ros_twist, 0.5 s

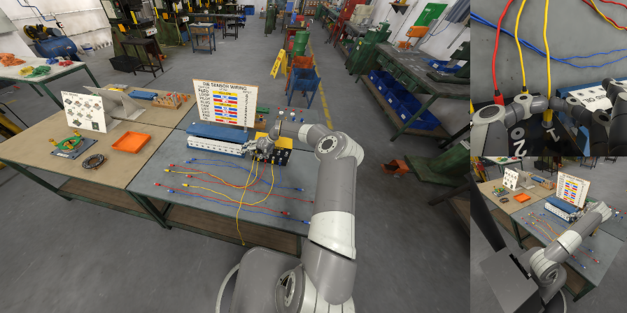R 739 254 112, 1 42 -91, -3 91 42, 0, tips 0 -13 158, 30 95 176, 0 10 161, -30 96 176. Base. Camera 16 179 890, 64 19 -74, 29 -96 0

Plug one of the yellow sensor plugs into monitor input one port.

twist: {linear: {x: 0.000, y: 0.000, z: 0.000}, angular: {x: 0.00, y: 0.00, z: 0.00}}
gripper: {position: 0.000}
thumb: {thumb_x: 0.000, thumb_y: 0.000, thumb_z: 0.000}
index: {index_x: 0.000, index_y: 0.000, index_z: 0.000}
middle: {middle_x: 0.000, middle_y: 0.000, middle_z: 0.000}
ring: {ring_x: 0.000, ring_y: 0.000, ring_z: 0.000}
cmd_vel: {linear: {x: 0.000, y: 0.000}, angular: {z: 0.000}}
